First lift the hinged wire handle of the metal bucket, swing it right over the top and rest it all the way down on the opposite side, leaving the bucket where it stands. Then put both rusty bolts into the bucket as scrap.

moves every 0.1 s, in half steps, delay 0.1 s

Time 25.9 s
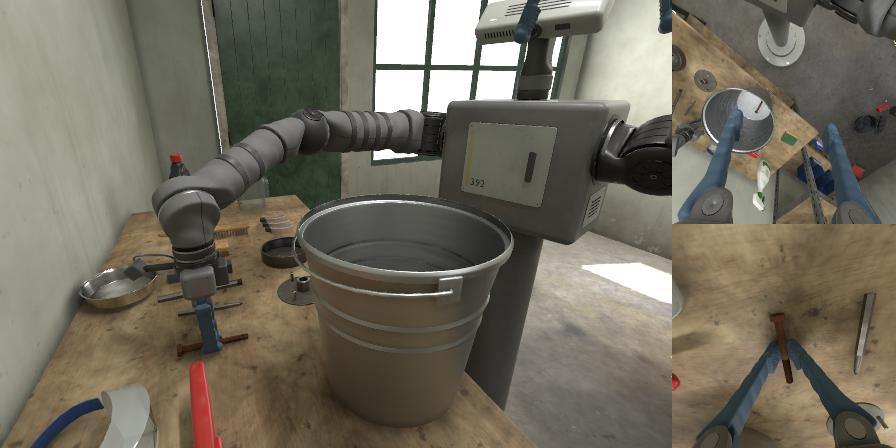C521 R443606370500600500465500594011e484521440 L574487360500600500579501438124e642460330

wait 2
R500482500
R502462500
R504430501
R510404500
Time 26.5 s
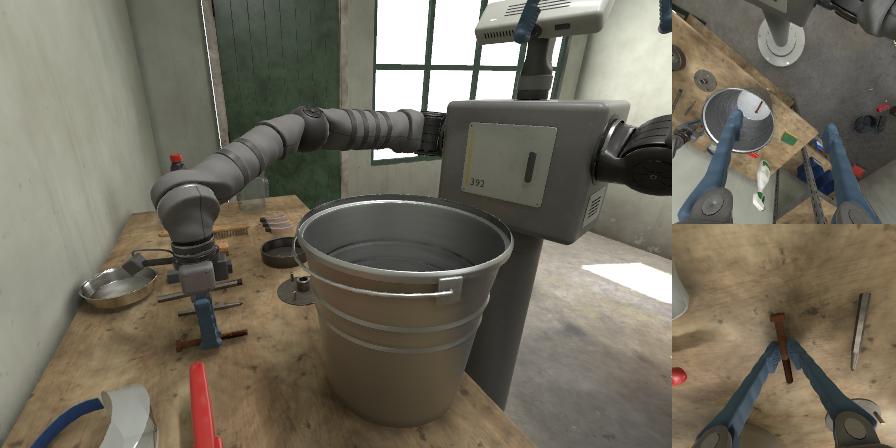C521 R443602370500600500465500594011e484519440 L574487360500600500579501438124e642460330

R515382496
R523372495
R527368496
R529368496
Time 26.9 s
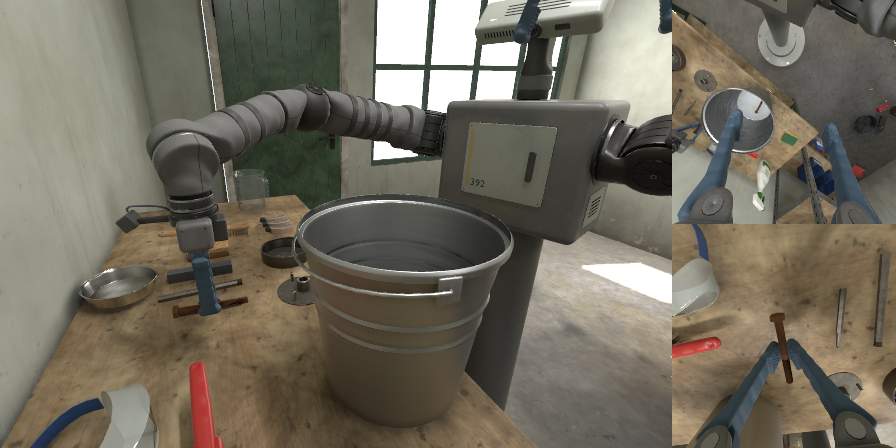C521 R445586369500600500465500594011e485508442 L574487360500600500579501438124e642460330

R531368495
R533368495
R539370494
R548374493
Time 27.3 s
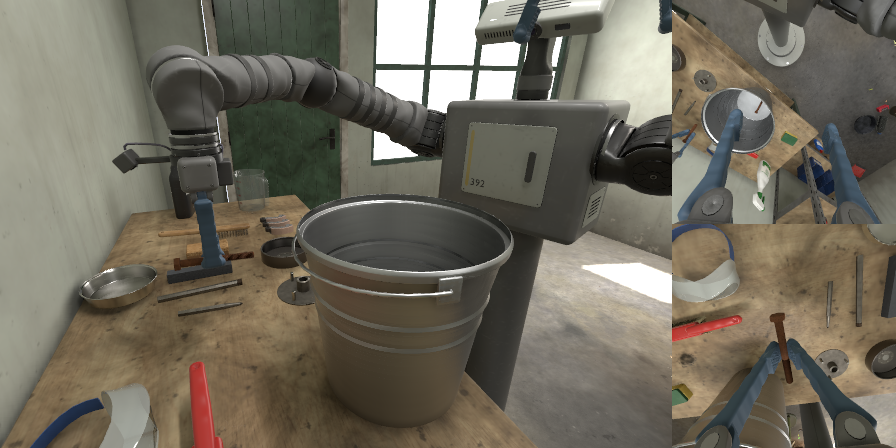C521 R451560368500600500465500594011e488496443 L574487360500600500579501438124e642460330

R562382491
R578392490
R595406488500498500500
R607422486500494500500
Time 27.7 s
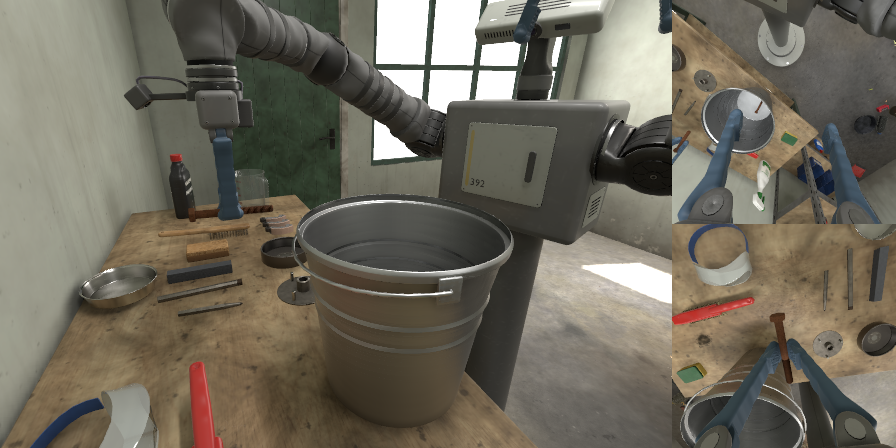C521 R462540367500600500465500594011e494484443 L574487360500600500579501438124e642460330

R620442486500492498500
R628460485500490498500
R632478486500490498500e529460507
R634490486500490500500
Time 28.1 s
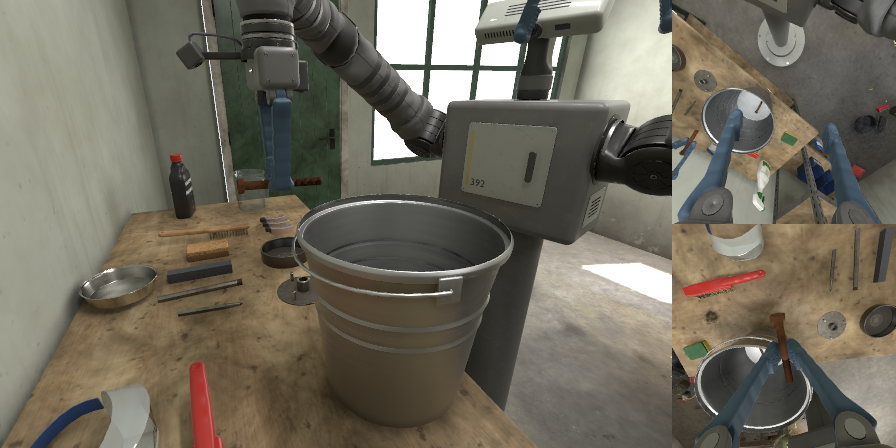C521 R482531364500600500461500592011e500475445 L574487360500600500579501438124e642460330

R634498486500492500500
R636504487500492498500
R632516486500492498500
R625536487500490498500
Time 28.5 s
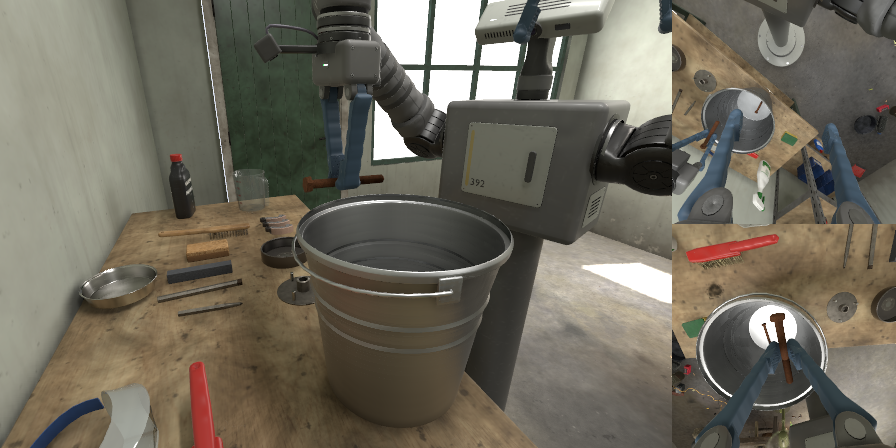C521 R505530361499600500456500590011e504469445 L574487360500600500579501438124e642460330

R603566490500490498500
R578592492500490498500
R547594495
R525580498500494498500
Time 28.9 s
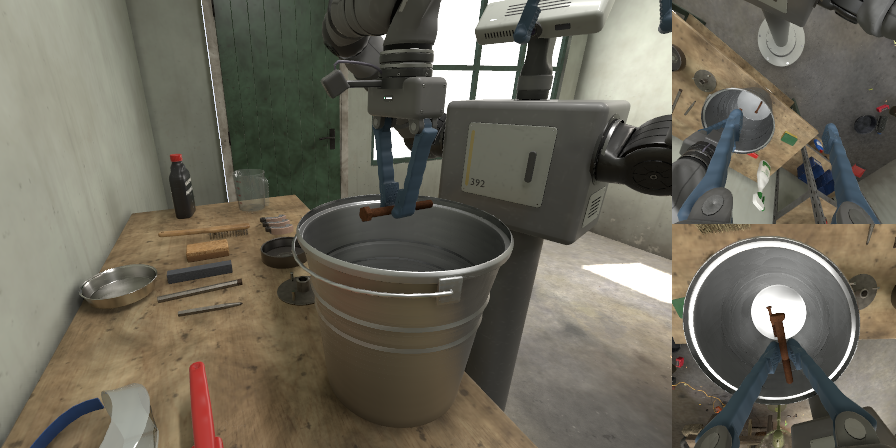C521 R521540360499600500452500588011e506471442 L574487360500600500579501438124e642460330

R508548499
R502524500
hold
hold
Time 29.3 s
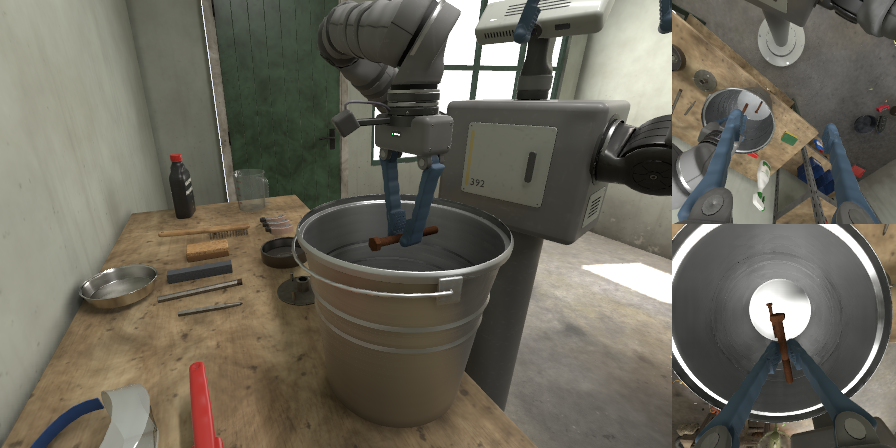C521 R524550359500600500450500586011e503475440 L574487360500600500579501438124e642460330

hold
R500522500
R500548500
R498584500
R498608498
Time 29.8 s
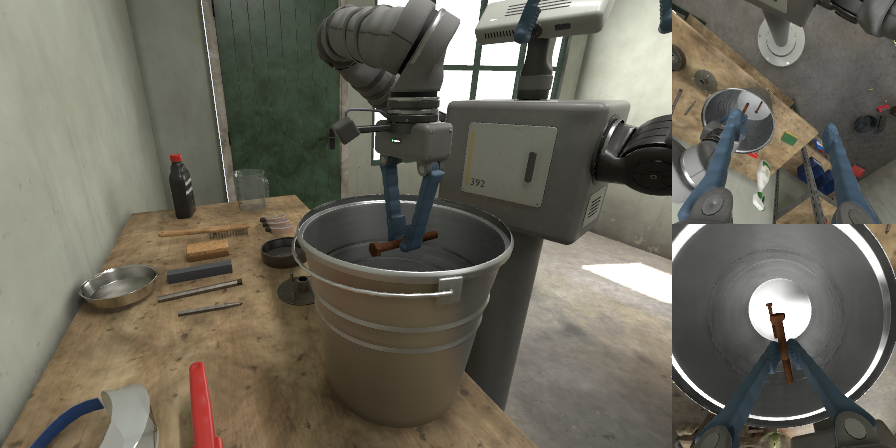C521 R524554359500600500450500586011e502477439 L574487360499600500579501438124e642460330

R500626500
R500632500
R500632500
R500632500
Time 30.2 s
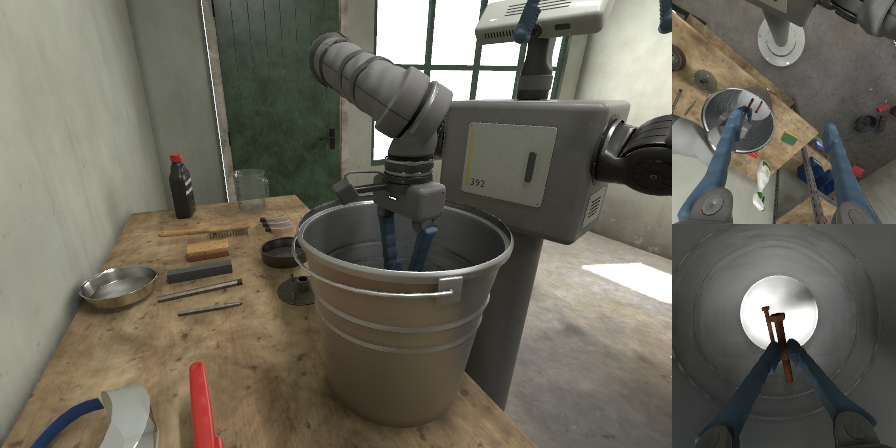C521 R524574359500600501450499586011e498487435 L574487360499600500579501438124e642460330

R500630500
R500622500
R500596500
R500564500498500500512
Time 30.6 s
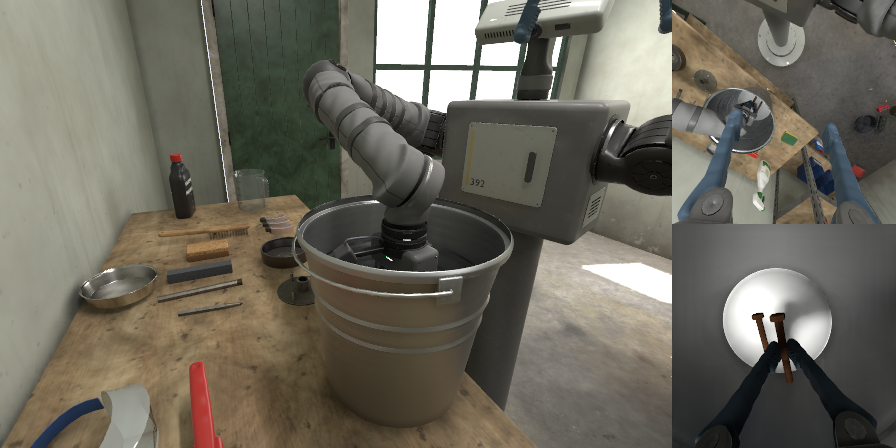C521 R524596359500600501450499586011e495499431 L574487360499600500579501438124e642460330

R500532500
R500514500
hold
R500500500
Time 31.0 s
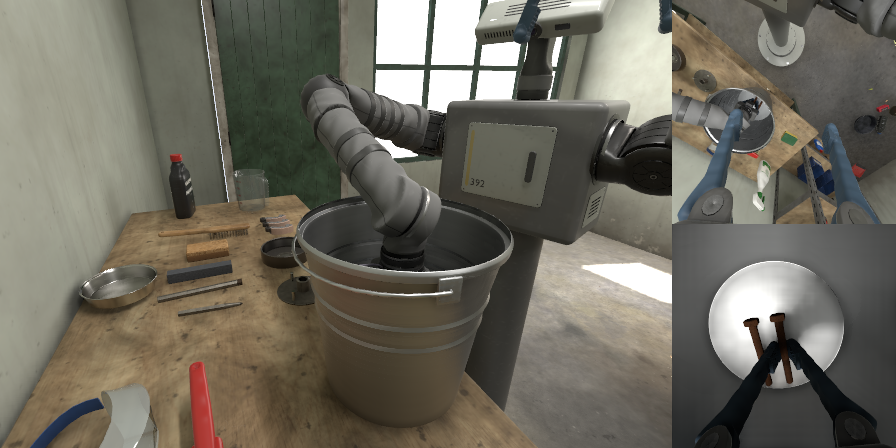C521 R524604359501600500450500586011e495504429 L574487360500600500579501438124e642460330

hold
hold
hold
R500478500
R500452500
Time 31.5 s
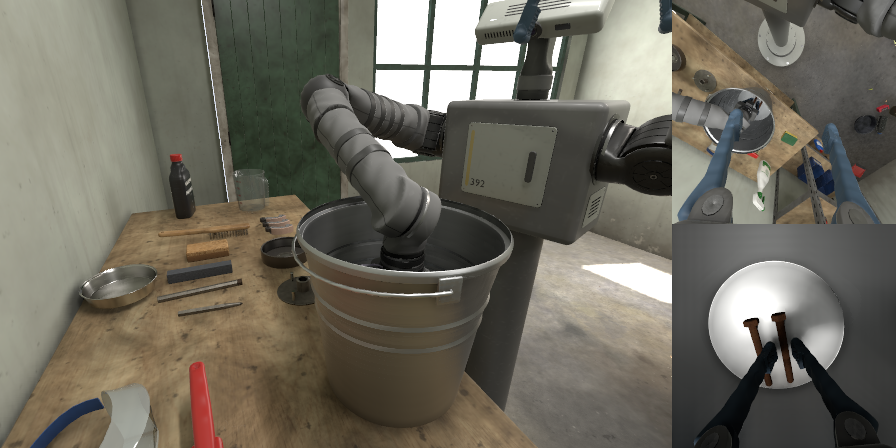C521 R524604359500600500450500586023e494504429 L574487360500600500579501438124e642460330

R500414500
R500388500e515428521
R500372500e518420525
R502366500e520422525
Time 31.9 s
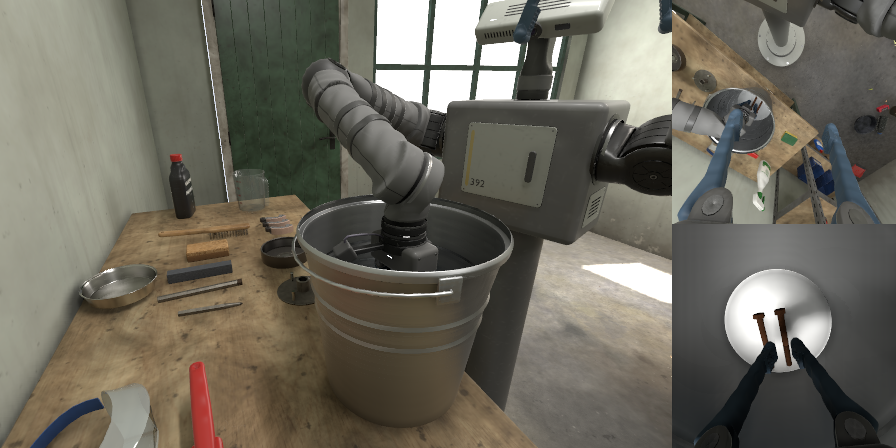C521 R524593359500600500450500586023e495497432 L574487360500600500579501438124e642460330

R502366500
R500366500502500500540
R500364500500500500540
R500364500500500500540
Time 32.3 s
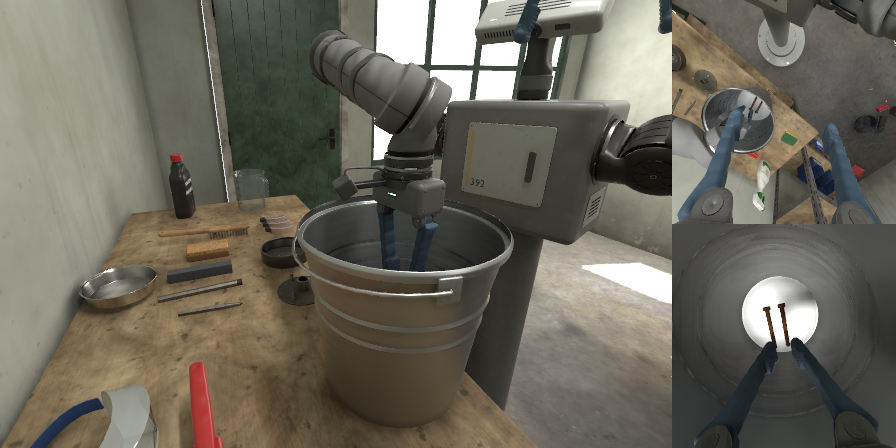C521 R524567359500600500450500586023e499484436 L574487360500600500579501438124e642460330

R500364500500500500540
R500366502502500500540
R499368508502500500540
R497370520502500500540
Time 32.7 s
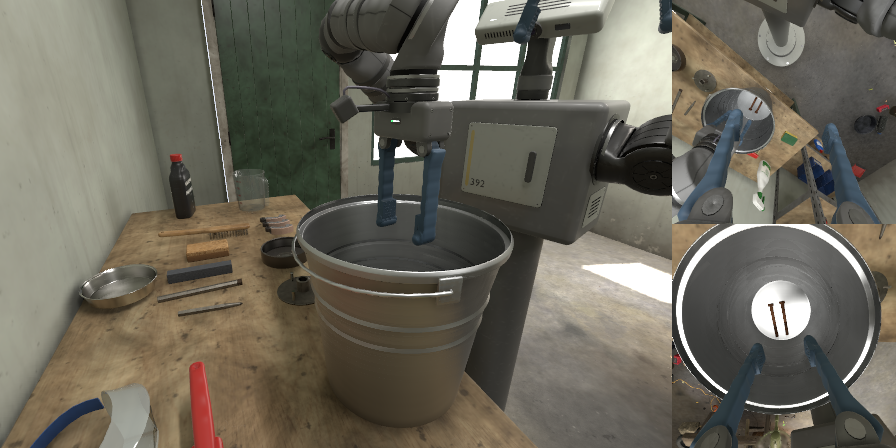C521 R523546359500600499449501586063e504474440 L574487360500600500579501438124e642460330

R489384545500500500540
R481400572500500500540
R473426599500500500527
R468448613
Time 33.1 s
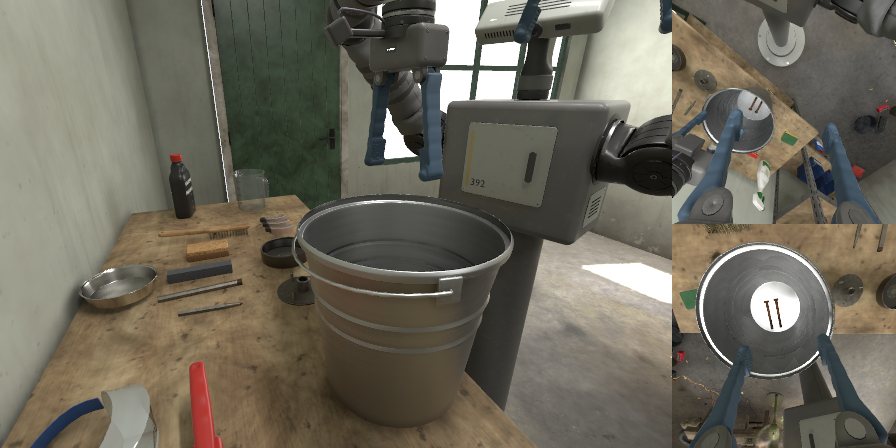C521 R522526365500600500449500586103e508464448 L574487360499600501579501438124e642460330

R472468603
R479482584
R488492551
hold
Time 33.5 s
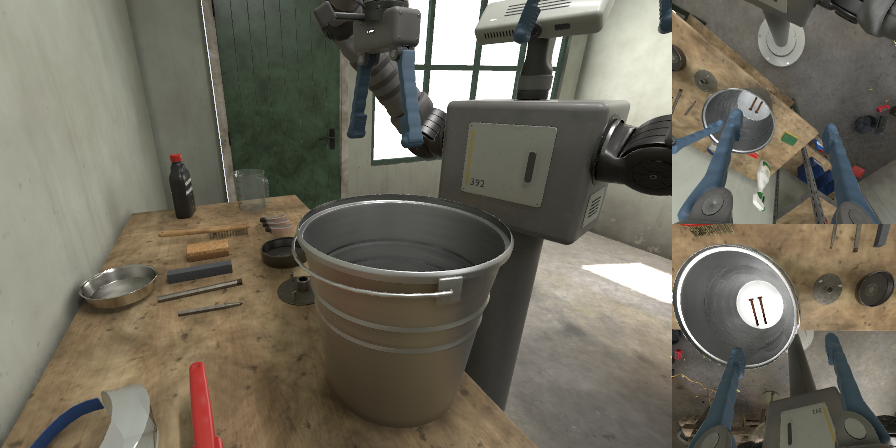C521 R517518384500600499449501586124e504461465 L574487360499600501579501438124e642461330

hold
hold
hold
hold
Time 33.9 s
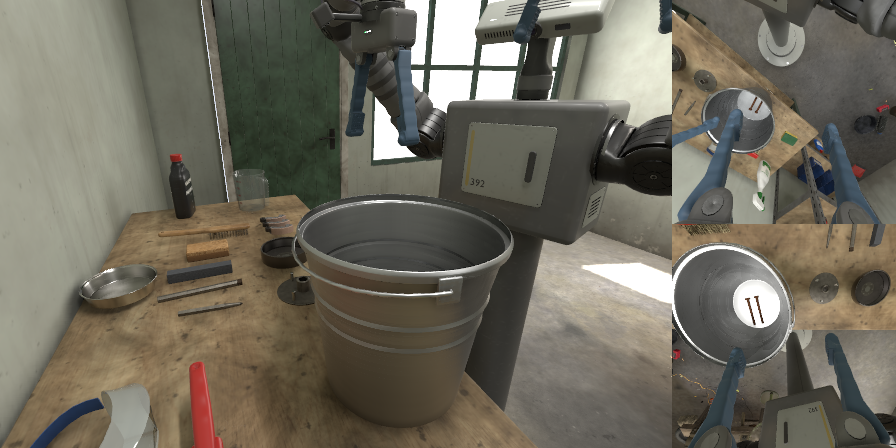C521 R517518386500600500449500586124e503460468 L574487360500600500579501438124e642460330

hold
hold
hold
hold
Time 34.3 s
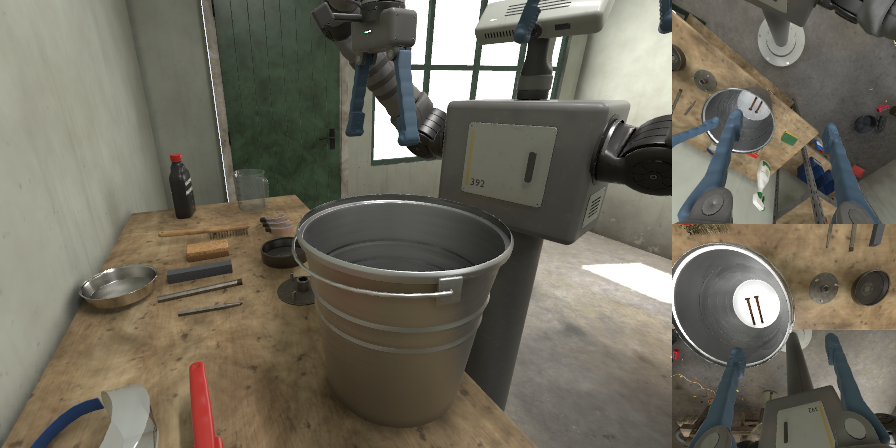C521 R517518386500600500449500586124e503460468 L574487360500600500579501438124e642460330

hold
hold
hold
hold
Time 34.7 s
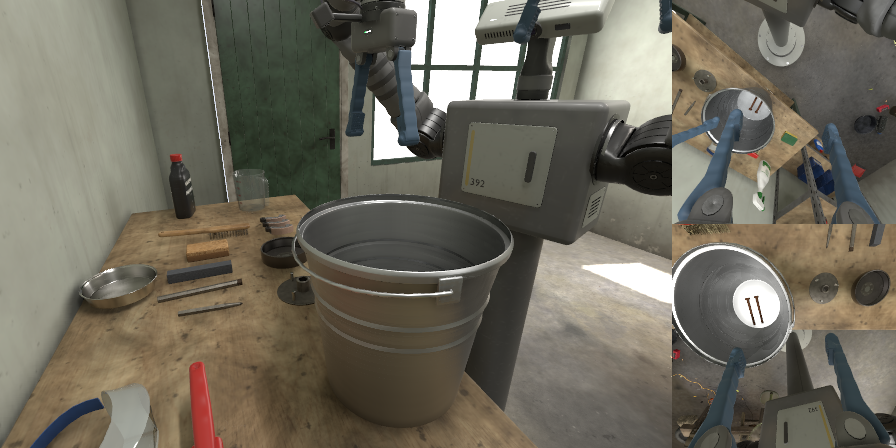C521 R517518386500600500449500586124e503460468 L574487360500600500579501438124e642460330

done
